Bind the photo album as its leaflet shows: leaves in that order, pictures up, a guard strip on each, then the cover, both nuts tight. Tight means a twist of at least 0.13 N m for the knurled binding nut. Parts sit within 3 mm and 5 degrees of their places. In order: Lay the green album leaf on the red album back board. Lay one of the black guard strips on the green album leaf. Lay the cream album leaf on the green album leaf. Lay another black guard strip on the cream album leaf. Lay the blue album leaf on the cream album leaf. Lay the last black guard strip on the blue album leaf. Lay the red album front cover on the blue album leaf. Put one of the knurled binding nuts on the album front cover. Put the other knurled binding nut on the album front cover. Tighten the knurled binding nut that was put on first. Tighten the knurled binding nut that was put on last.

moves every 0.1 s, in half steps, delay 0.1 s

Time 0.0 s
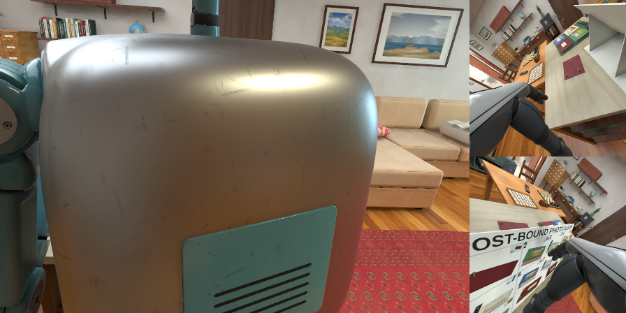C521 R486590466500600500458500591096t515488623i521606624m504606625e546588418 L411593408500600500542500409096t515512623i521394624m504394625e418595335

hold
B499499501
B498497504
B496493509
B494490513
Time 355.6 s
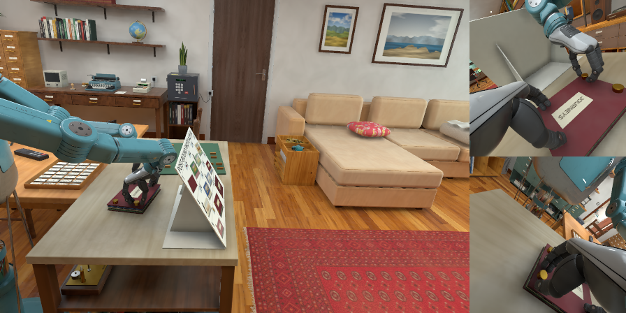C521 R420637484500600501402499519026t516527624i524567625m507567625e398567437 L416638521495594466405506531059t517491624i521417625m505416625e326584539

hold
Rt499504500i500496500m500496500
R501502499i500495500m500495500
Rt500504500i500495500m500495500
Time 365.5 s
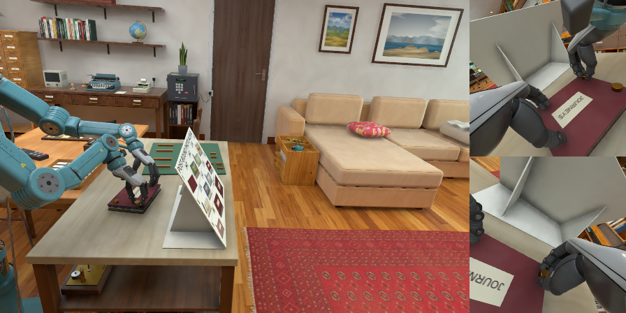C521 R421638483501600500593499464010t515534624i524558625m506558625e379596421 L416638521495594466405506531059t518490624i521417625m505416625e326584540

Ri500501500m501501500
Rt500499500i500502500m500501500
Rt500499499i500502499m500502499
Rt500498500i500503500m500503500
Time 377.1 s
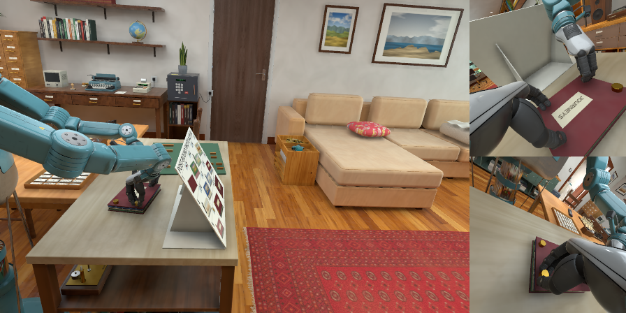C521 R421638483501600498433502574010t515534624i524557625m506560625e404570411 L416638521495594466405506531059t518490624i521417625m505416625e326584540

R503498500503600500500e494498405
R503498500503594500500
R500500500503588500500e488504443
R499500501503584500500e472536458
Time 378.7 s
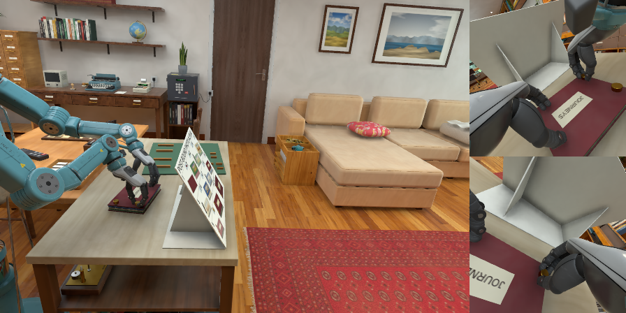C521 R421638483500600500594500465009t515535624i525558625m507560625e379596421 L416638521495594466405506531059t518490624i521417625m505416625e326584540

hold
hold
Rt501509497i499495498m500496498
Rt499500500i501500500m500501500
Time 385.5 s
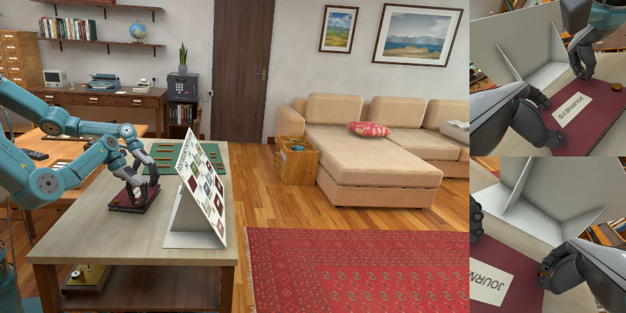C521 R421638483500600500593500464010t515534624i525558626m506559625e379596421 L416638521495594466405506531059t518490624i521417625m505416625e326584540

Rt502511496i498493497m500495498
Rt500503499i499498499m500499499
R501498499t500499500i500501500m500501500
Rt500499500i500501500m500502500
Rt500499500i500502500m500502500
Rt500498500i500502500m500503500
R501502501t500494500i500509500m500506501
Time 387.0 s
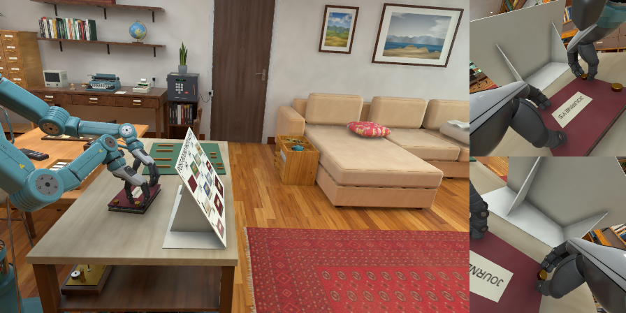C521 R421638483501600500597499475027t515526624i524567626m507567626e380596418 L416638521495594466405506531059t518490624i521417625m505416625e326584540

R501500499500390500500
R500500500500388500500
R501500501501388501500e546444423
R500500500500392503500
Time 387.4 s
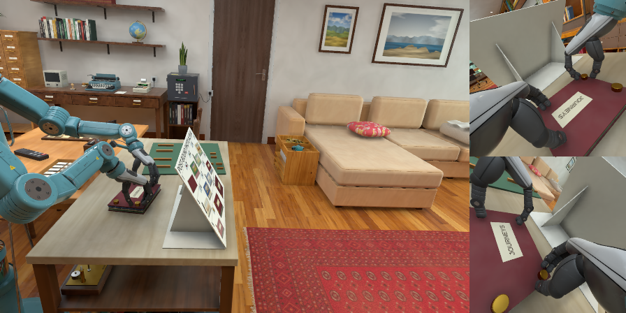C521 R421638483501600499588500547027t515526624i524567626m507567626e387590399 L416638521495594466405506531059t518490624i521417625m505416625e326584540

R501500499500398503500
R501500501503404503500
R503500500503412503500e541444506
R506500500501416501500i500500499
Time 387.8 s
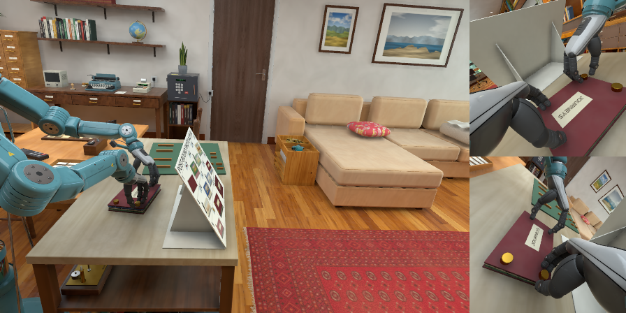C521 R421638483500600499525501597027t515526624i524567626m507567626e399575392 L416638521495594466405506531059t518490624i521417625m505416625e326584540

R506500500500416500500
R503500503501412501500
R503498503501406501500
R500498503501398501500
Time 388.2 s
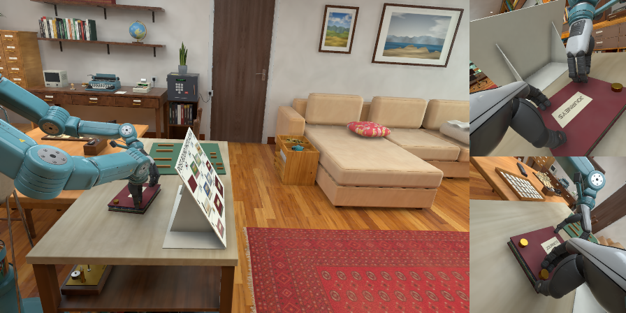C521 R421638483501600499464501593026t515526624i524567625m507567625e402572403 L416638521495594466405506531059t518490624i521417625m505416625e326584540

R500498503500394500500
R500500503499398501500
R501500501497406500500
R501500501499422499500
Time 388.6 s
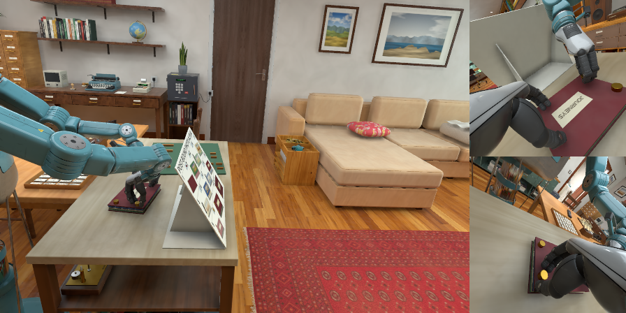C521 R421638483500600501410499545026t515526624i524567625m507567625e401568428 L416638521495594466405506531059t518490624i521417625m505416625e326584540

R501500501499456499500
R501500499
hold
hold
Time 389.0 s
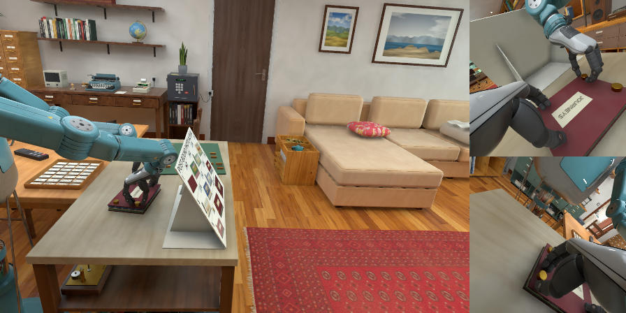C521 R421638483500600501402500519026t515526624i524567625m507567625e399566437 L416638521495594466405506531059t518490624i521417625m505416625e326584540

hold
hold
Rt500504500i500498501m500496500
R503504500t500505500i500497501m500495500
Rt500505500i500496500m500494500
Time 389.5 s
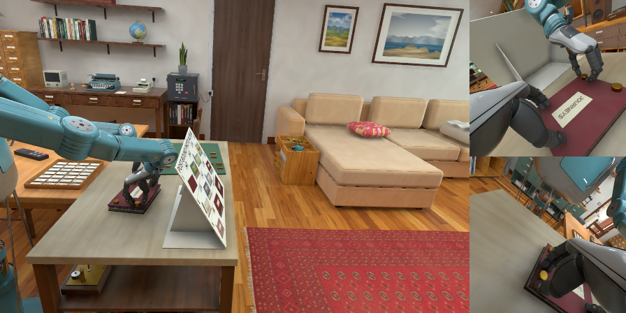C521 R421638483500600500402500519025t515527624i524567625m507567625e399566437 L416638521495594466405506531059t518490624i521417625m505416625e326584540

Rt500504500i500494500m500494500
R500500500500498500500t500504500i500494500m500494500
Rt500499500i500494500m500499500
Ri500494500
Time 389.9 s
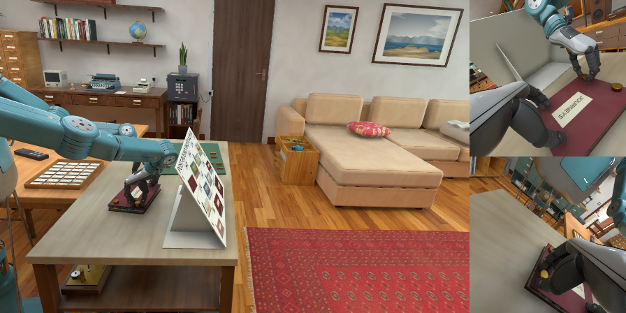C521 R421638483500600500402500518014t515531625i524560626m507560626e399566438 L416638521495594466405506531059t518490624i521417625m505416625e326584540

R503502500500506500500t500505499i500498499m499496498
R503502500500534500500t501512497i499495498m499493497
R503502500500564500500t501515496i498494497m499491497e524520399
R501500499500582500500t502515496i498492497
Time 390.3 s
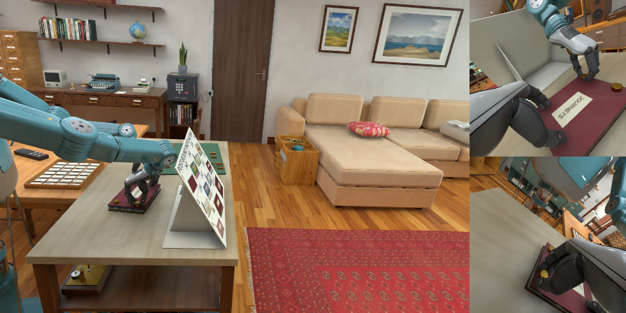C521 R421638483501600500404501527012t515532624i524558626m506559626e400567433 L416638521495594466405507531059t518490624i521417625m505415625e326584539

R500500500500598500500t502516495i498491497m500490496
R501500501501606501500t503517494i498490496
R503500500501606501500m500490495
R501500499501600501500
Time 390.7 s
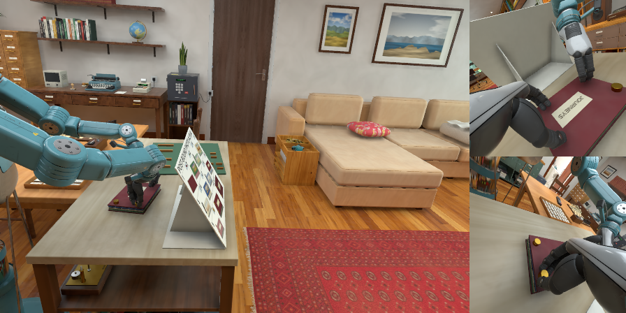C521 R421638483501600499442501581010t514533624i524558625m507559626e402572408 L416638521495594466405506531059t518490624i521417625m505415625e326584539

R500500500503592500500t502517494e485508430
R500500500501588499500e477522451
R500500500501588499500
R500500500501590499500
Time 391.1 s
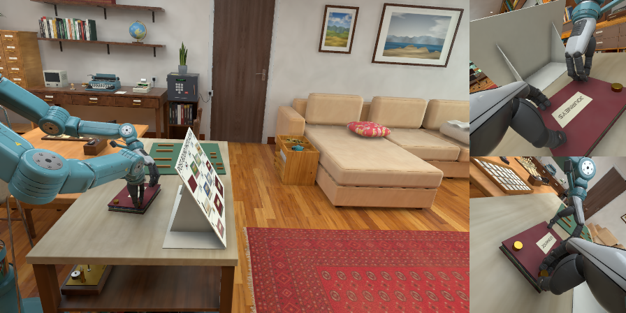C521 R421638483500600499506501600010t514534624i524558625m507559626e399574394 L416638521495594466405506531059t518490624i521417625m505416625e326584540

R503500500500594500500
R503500500500602500500
R503500500501610499500
R503500500500614497500
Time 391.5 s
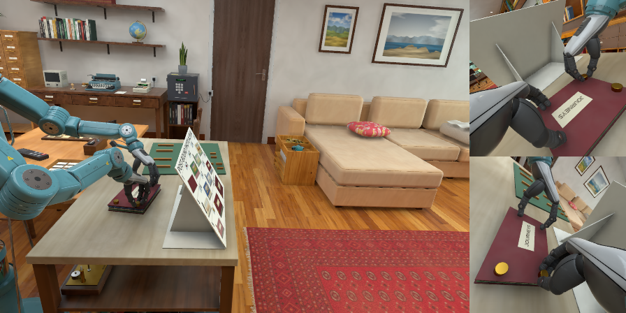C521 R421638483499600499574501567010t514534624i524558625m507559626e389587396 L416638521495594466405506531059t518490624i521417625m505416625e326584540

R503500500500616497500
R503498500499616499500
R501498499499614499500e465520610
R500498500497582497500
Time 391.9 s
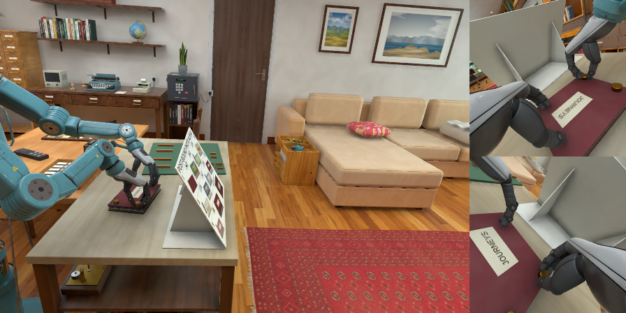C521 R421638483499600501600501501010t515533624i524558625m507559625e382595410 L416638521495594466405506531059t518490624i521417625m505415625e326584540

R500498500497538497500
Rt503517494i498491497
Rt502513496i498493498m499492497
Rt502515495i498492497
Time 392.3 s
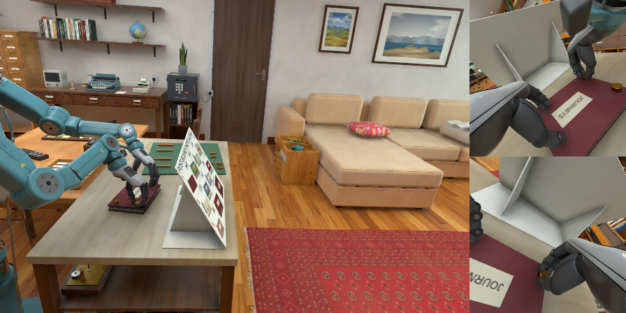C521 R421638483500600500593500464010t515533624i524558625m507559625e379596421 L416638521495594466405506531059t518490624i521417625m505416625e326584539

Rt501510497i498494498m499495498
Rt500502499i500498499m500499499
Rt500499500i500501500m501501500
Rt500499500i500501500m501502500
Rt500499500i500502500m500502500
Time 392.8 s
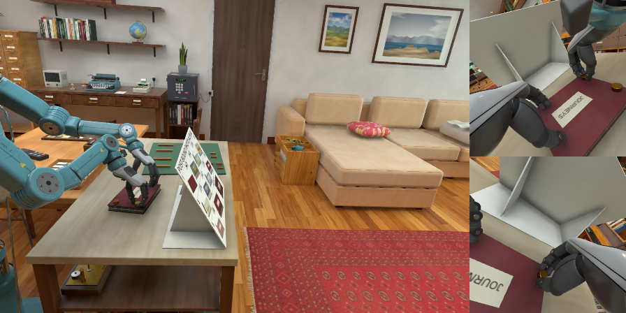C521 R421638483501600500593499464014t515531624i525560626m507560626e379595421 L416638521495594466405506531059t518490624i521417625m505416625e326584539

Rt500498500i500502500m500502500
Rt500494500i500508500m500507500
hold
Rt500498500i499505500
Ri499501500
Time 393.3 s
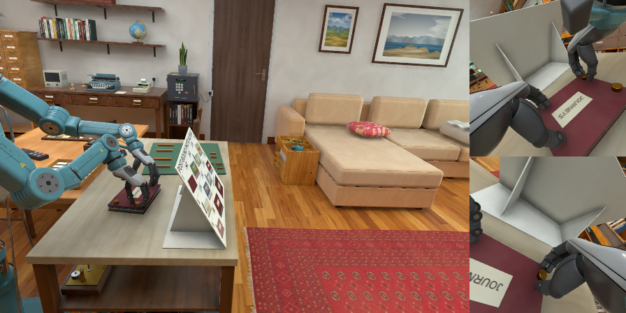C521 R421638483501600500593499464027t515525624i525567626m507567626e379595421 L416638521495594466405506531059t518490624i521417625m505416625e326584539

R501500501501496501500
R501500501501486501500
R503502500500468500500
R501502501500434500500
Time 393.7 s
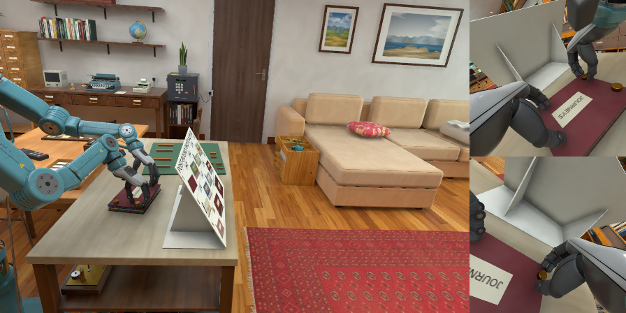C521 R421638483500600500596500471027t515526624i524567626m507568626e379595420 L416638521495594466405506531059t518490624i521417625m505416625e326584539

R500502500500406500500e534482407
R500500500500392500500
R500500500500390503500
R501500501500390503500
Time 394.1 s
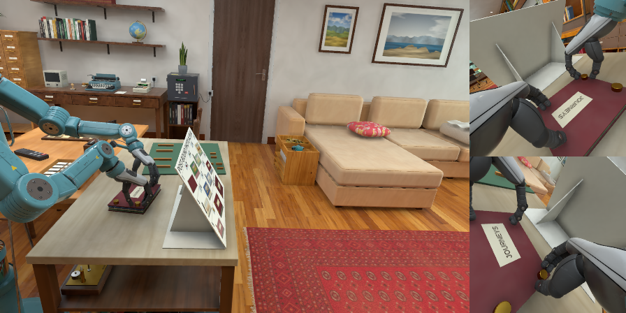C521 R421638483501600499593500537026t515526624i524567626m507568626e385592404 L416638521495594466405506531059t518490624i521417625m505416625e326584540

R501500501501392501500
R501500499501398501500
R501500499503406503500
R503500500503410503500e545440505
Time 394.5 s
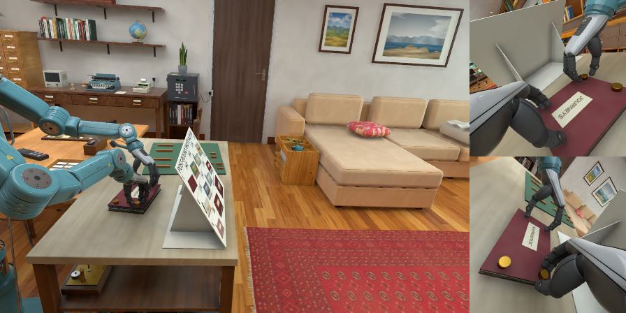C521 R421638483500600499534501594026t515526624i524567626m507568626e396579391 L416638521495594466405506531059t518490624i521417625m505416625e326584540

R504500502501414501500m499500500
R506500500500416500500
R503500503500410503500
R503498503501410501500
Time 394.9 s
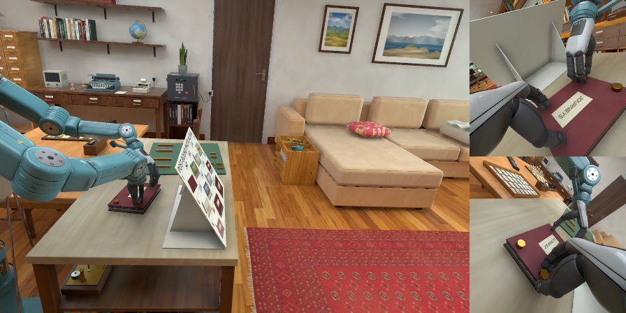C521 R421638483501600499480501598026t515526624i524567626m506567626e401572395 L416638521495594466405506531059t518490624i521417625m505416625e326584540

R498498504501438501500
R500498503
R500500500500496500500
hold
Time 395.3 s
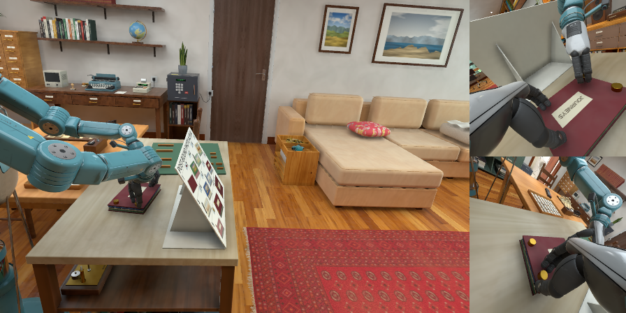C521 R421638483500600500447500585026t515526624i524567626m506567626e402572406 L416638521495594466405506531059t518490624i521417625m505416625e326584540

hold
hold
R503502500
R503504500
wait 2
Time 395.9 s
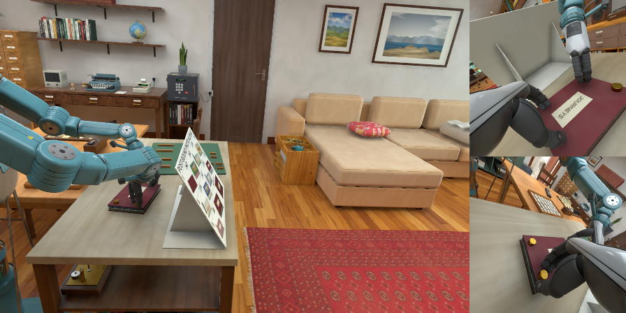C521 R421638483500600500447500585026t515526624i524567626m506567626e402572406 L416638521495594466405506531059t518490624i521417625m505416625e326584540

hold
R500502500t500505500i500494500m500494500
R500504500
Rt500505500i500494500m500494500
Rt500504500i500494500m500494500
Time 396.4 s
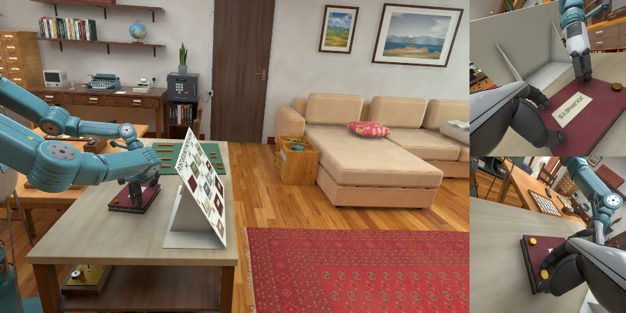C521 R421638483500600500447500585017t515530624i524563626m506562626e402572406 L416638521495594466405506531059t518490624i521417625m505416625e326584540

Rt500505500i500493500m500494500
Rt500500499i500493499m500499499
Rt500507498i499496498m500496498
Rt502520493i498491496m500490495
Rt503531487i497486493m499485492
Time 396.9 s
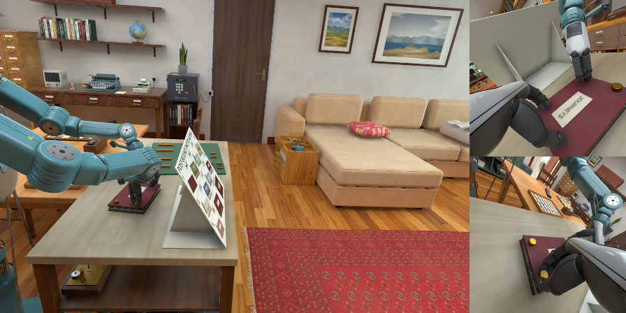C521 R421638483500600500447500585012t515532624i524558626m506559626e402572406 L416638521495594466405506531059t518490624i521417625m505415625e326584540

R503502500500506500500t504533485i497484493m499483491
R503502500499538499500
R503502500497574500500
R501504499500590500500e486508437
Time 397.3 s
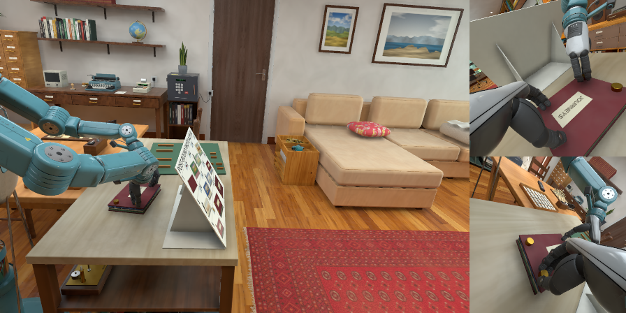C521 R421638483500600499471501596009t515534624i525556625m508559625e401573399 L416638521495594466405507531059t518489624i521417625m505415625e326584540

R500504500500592500500e468532448
R500502500500592500500e448564466
R500502500500598500500e433580488
R503502500500604500500
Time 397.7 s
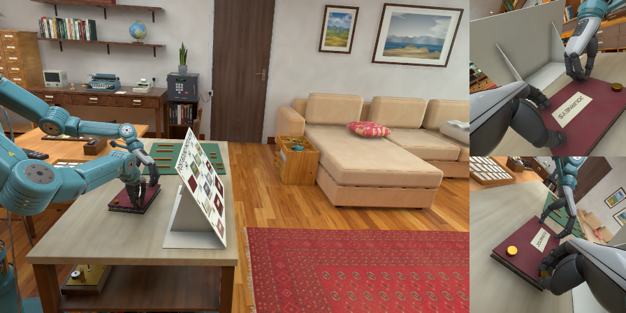C521 R421638483500600499528501596009t514534624i525555625m508560625e396579392 L416638521495594466405506531059t518490624i521417625m505415625e326584540

R504502499500610500500t507531486m497483492
R504502499501614499500
R504502499500618497500
R504502499499612499500
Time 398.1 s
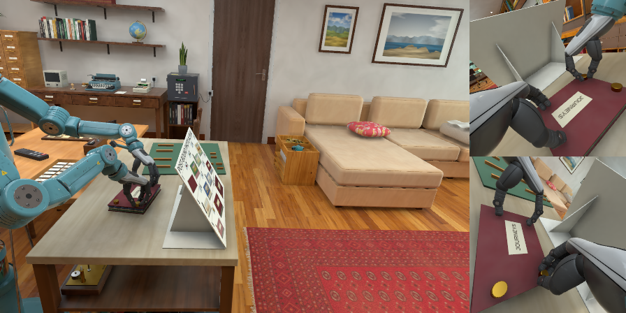C521 R421638483499600501588500547007t515535624i526556625m505558625e383593398 L416638521495594466405507531058t518489624i521417625m505415625e326584540

R501502499499574499500
R501500499499530499500
hold
hold
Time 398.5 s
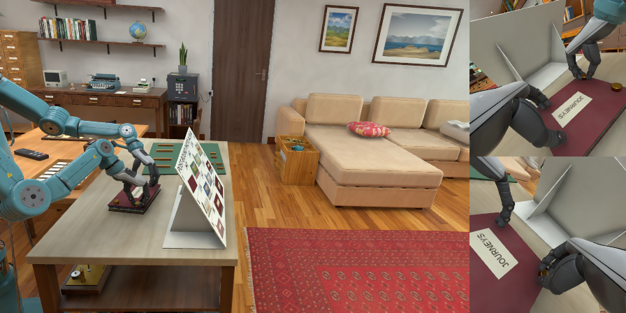C521 R421638483500600501600500505007t516535624i526556625m504558625e375599411 L416638521495594466405507531058t518489624i521417625m505415625e326584540

Rt504525490i496488495m501487494
Rt501510497i498495498m501495498
Rt500499500i500501500m499500500
Rm499501500
Rt500499500i500501500m499502500
Rt500499500i500502500m500503500
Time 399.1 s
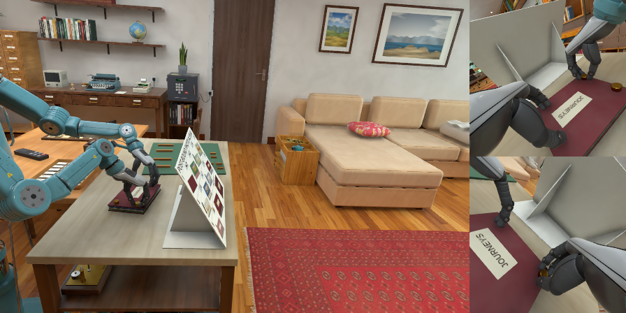C521 R421638483500600500600500505012t516532624i526558625m504559626e375599412 L416638521495594466405507531058t518489624i521417625m505415625e326584540

Rt500496500i500506500m500505500
Rt499493500i499509500m501507500
Rt499493500i498509500m502505500
Rt499494500i498504500
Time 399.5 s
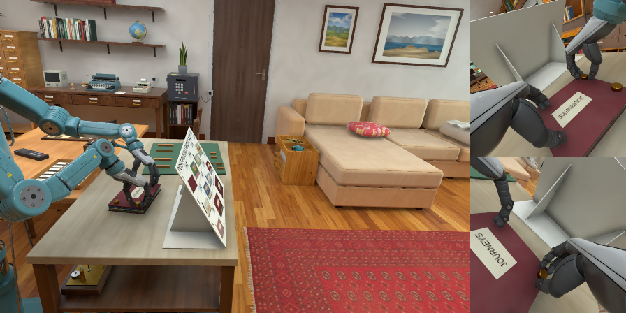C521 R421638483500600500600500505026t515526624i525567625m505566625e375599411 L416638521495594466405506531059t518490624i521417625m505415625e326584540

Rm501501500
R501502501500490500500t500500501i499499500
R501502501500476500500t500502500
R501502499499444501500
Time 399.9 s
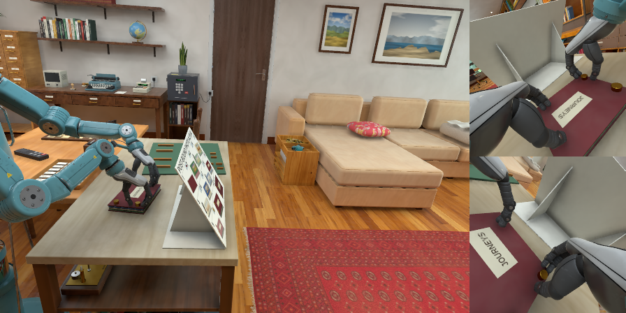C521 R421638483501600500599499510029t515523625i524568625m506567625e376599411 L416638521495594466405507531059t518489624i521417625m505415625e326584540

R501502499499412501500t500503500e540470425
R501502499500396500500
R500502500501394501500
R500502500501394501500t499501500
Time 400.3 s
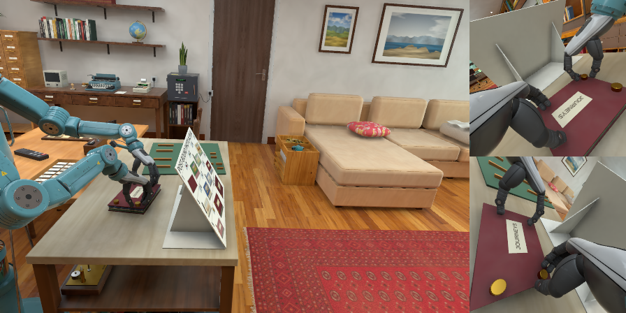C521 R421638483501600499575500566025t516527625i524568625m506567625e383593398 L416638521495594466405506531059t518489624i521417625m505415625e326584540

R500504500500396503500t499500500
R501502499500400503500
R501502499500404503500t500499500e546450521
R503502500501426501500
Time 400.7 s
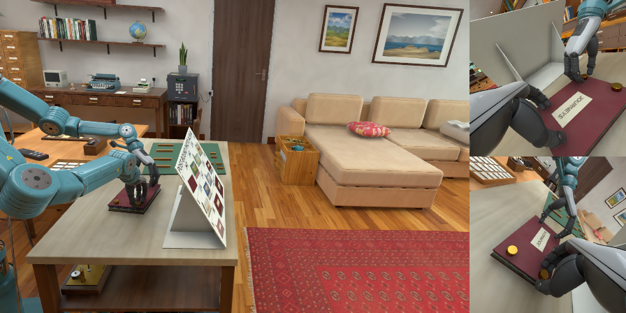C521 R421638483501600499511501599025t515527625i524568625m506567625e394582393 L416638521495594466405507531059t518489624i521417625m505415625e326584540

R501502501501462501500
hold
hold
Ri501499501m501501500
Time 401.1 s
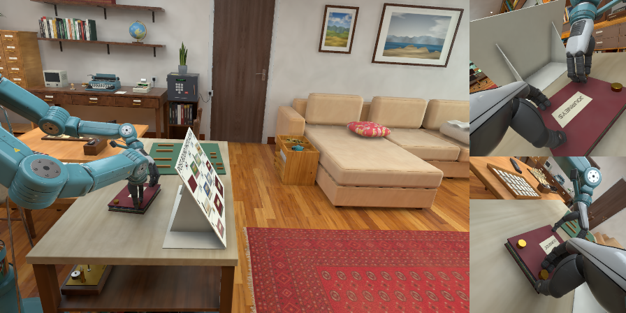C521 R421638483500600500486500599026t515526625i524567625m506567625e398578396 L416638521495594466405506531059t518490624i521417625m505415625e326584540

Rt500504500i500498500m500497500
R501502501t500506500i500495500m500495500
Rt500506500i500494500m500495500
Rt500505500i500494500m500495500
Ri500494500m500495500
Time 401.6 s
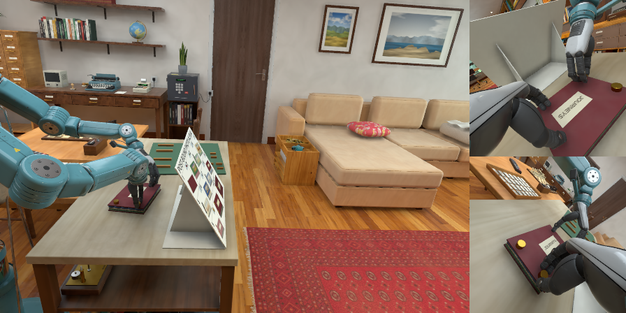C521 R421638483500600500486500599016t515531625i524562626m506562625e398578397 L416638521495594466405507531059t518489624i521417625m505415625e326584540

Rt500500499i500493500m500495500
Ri500493499m500500499
Rt500508498i499496498m500496498
Rt502522493i498492496m499491495
Rt504532487i497486494m499485493
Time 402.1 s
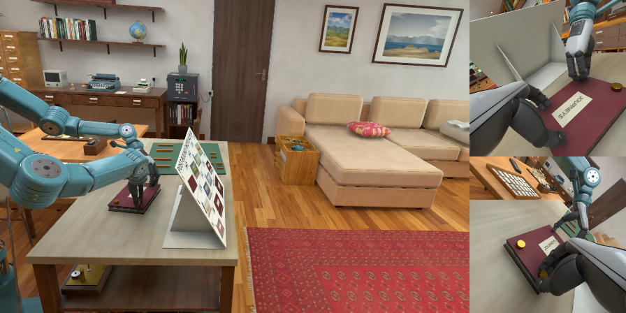C521 R421638483500600500486500599012t515532624i524558626m507560625e398578397 L416638521495594466405507531059t518489624i521417625m505415625e326584540

Rt504534485i496484493m499483492
hold
R501502501
hold
R501502501500508500500
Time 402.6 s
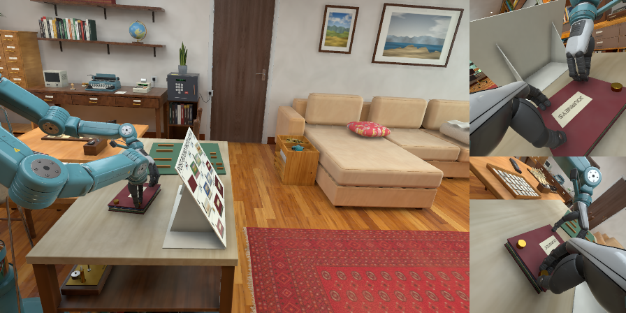C521 R421638483500600500486501599009t515535624i524558625m507559625e398578397 L416638521495594466405507531059t518489624i521417625m505415625e326584540

R501504501500542500500e475528482
R500504503500578500500e443562479
R501504501500600500500e428574490
R503504500500610500500
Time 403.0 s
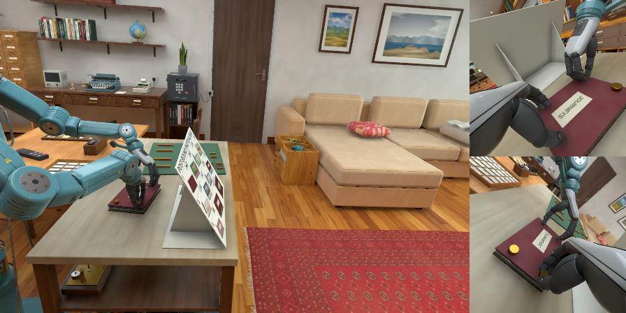C521 R421638483500600499522501597009t515534624i523557625m507560625e392584394 L416638521495594466405506531058t518489624i521417625m505415625e326584540

R503504500500614500500
R504504499500616500500
R504502499499616499500
R503502497499616499500e448536594
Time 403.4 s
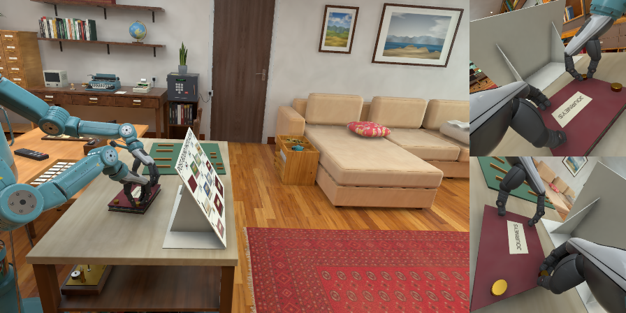C521 R421638483499600500586501551009t515534624i523557625m507560625e378597400 L416638521495594466405507531058t518489624i521417625m505415625e326584540

R501502499499584499500
R501502499499538499500e493502531
hold
hold
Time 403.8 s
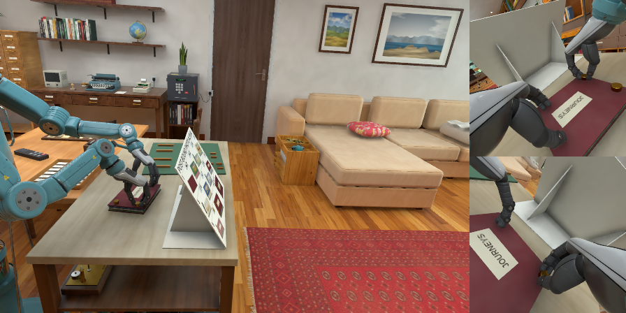C521 R421638483500600500600500505010t515534624i523558625m507560625e371601413 L416638521495594466405507531058t518489624i521417625m505415625e326584540

Rt504529487i498486494m498484492
Rt501514496i499494498m499493497
Rt500499500i499500500m501500500
Ri499501500m501501500
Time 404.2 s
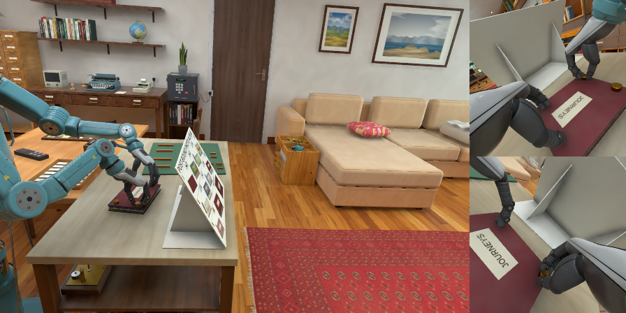C521 R421638483500600500600500505010t515534624i524558625m506560625e372601413 L416638521495594466405507531058t518489624i521417625m505415625e326584540

Rt500499500i499501500m501502500
Rt500499500i500502500m500503500
Rt499497500i500503500m500504500
Rt499493499i500508499m500507499
